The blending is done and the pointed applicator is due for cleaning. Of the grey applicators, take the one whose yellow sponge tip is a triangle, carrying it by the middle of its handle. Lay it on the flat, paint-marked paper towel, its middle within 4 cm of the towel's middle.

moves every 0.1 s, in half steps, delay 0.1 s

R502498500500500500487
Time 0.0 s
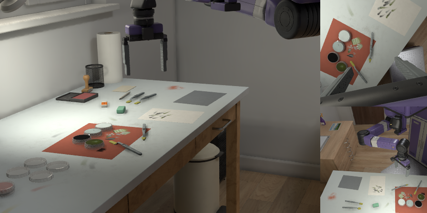C516 R486588668500600500594500534110e552531721

R498512504500504500500
R492534510500508500467
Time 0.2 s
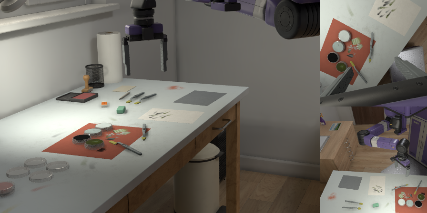C516 R486589668500600500594500534110e552531721

R489558513500512500500
R487578513500518500479
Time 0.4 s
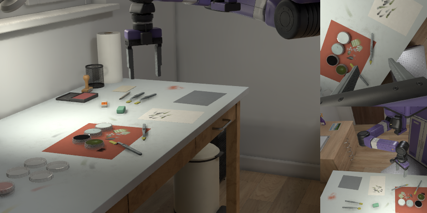C516 R485594669500600500595500530077e552534721

R488588511500520500500e500548504
R492590508500520502493e500546502
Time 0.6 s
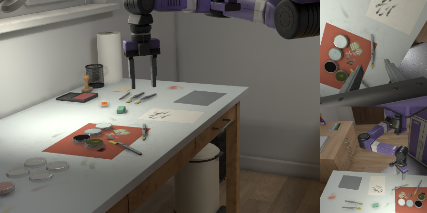C516 R484601670501600500597499524056e551539721

R496584506500520502500
R498578504500520502500
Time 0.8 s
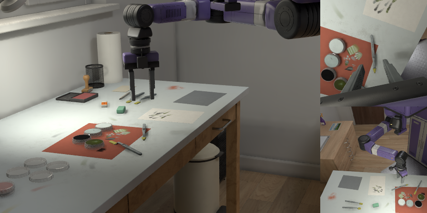C516 R483614672500600500599500515049e551544722

R498562502500516500500
R500546502502514500500
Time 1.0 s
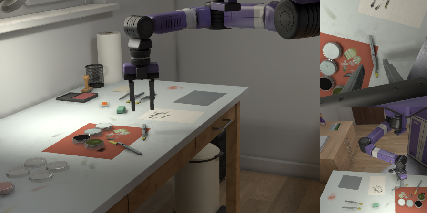C516 R482622672500600499600500508049e552550722

R502526500e502512500
R502506498500504502500e500498500
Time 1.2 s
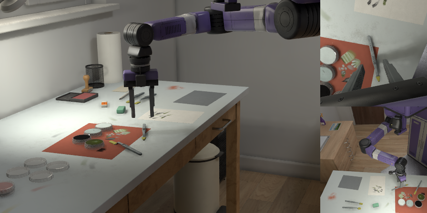C516 R482627672501600500600499503049e551553721

R502498500
hold
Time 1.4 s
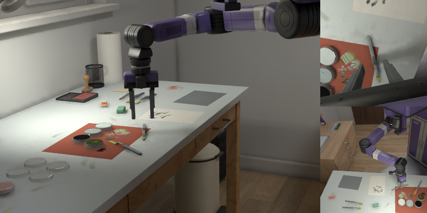C516 R482628672500600500600500502049e551553721

hold
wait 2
R502492498
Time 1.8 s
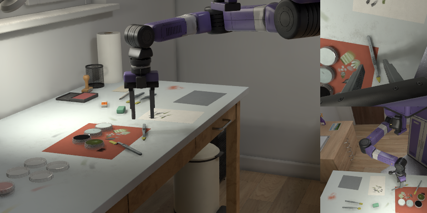C516 R482628672500600500600500502049e552553721

hold
hold
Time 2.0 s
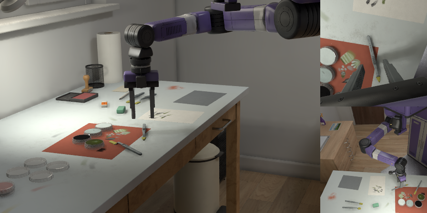C516 R482627672500600500600500502049e552553721

R502500502500500500493
R503512512
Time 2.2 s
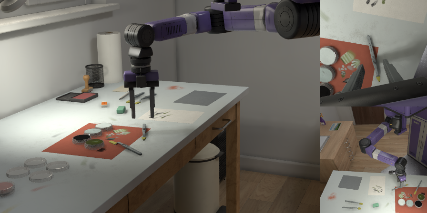C516 R482627672500600500600500502049e552553721

R503524520500500500486
R501530516
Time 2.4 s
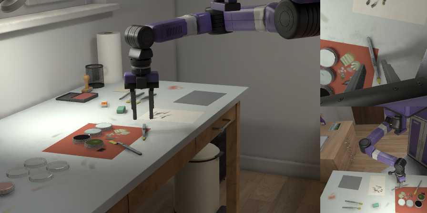C516 R482629674500600500600500502035e552554722

R500534510
R502532504
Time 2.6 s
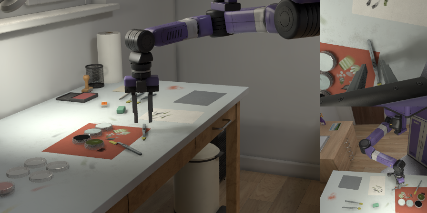C516 R482633675500600500600500502035e553556722

R502526502
R502516500
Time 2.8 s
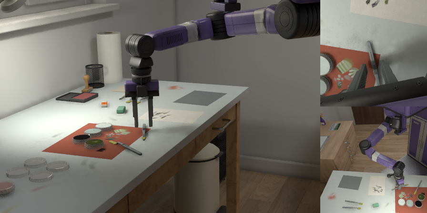C516 R482637676500600500600500502035e553559722

R502508500
hold
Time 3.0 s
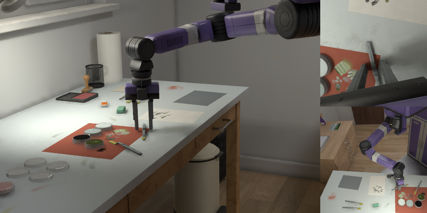C516 R482638676500600500600500502035e554560722

hold
R502498498500500500464
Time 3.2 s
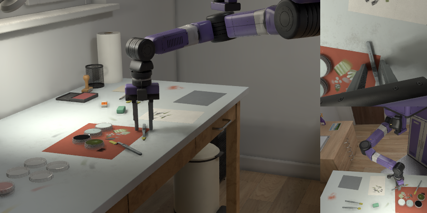C516 R482639676500600500600500502035e554560722

hold
hold
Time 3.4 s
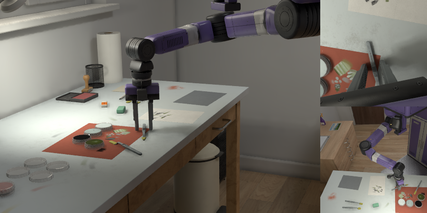C516 R482639676500600500600500502034e554560722

hold
R500494500
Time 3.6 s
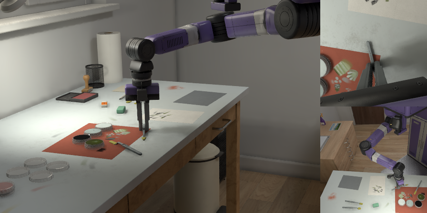C516 R482639676500600500600500502008e554561722

R502482500e498482502
R502470502
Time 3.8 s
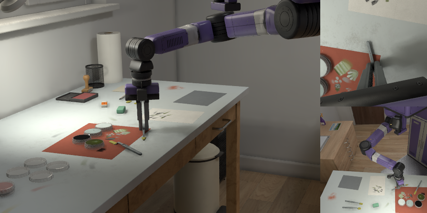C516 R482639676500600500600500502008e554560722

R504458504
R506452506
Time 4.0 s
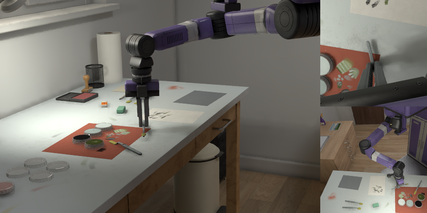C516 R482635676500600500600500502008e554558722

R506454510
R509464512
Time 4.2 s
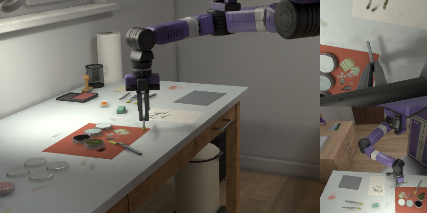C516 R483630677500600500600500502008e554555723

R506480508
R504492504
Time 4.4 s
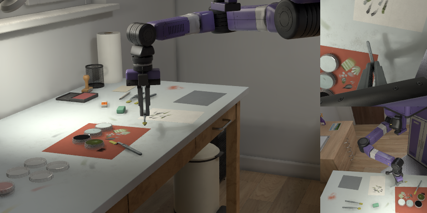C516 R483627678500600500600500502008e555553724

hold
hold
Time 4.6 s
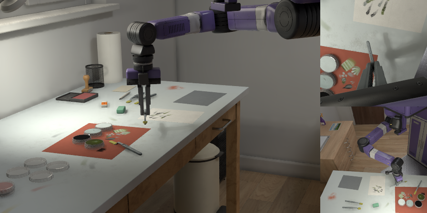C516 R484626679500600500600500502008e556553724

R511492520500496500500
R522488541500490500500
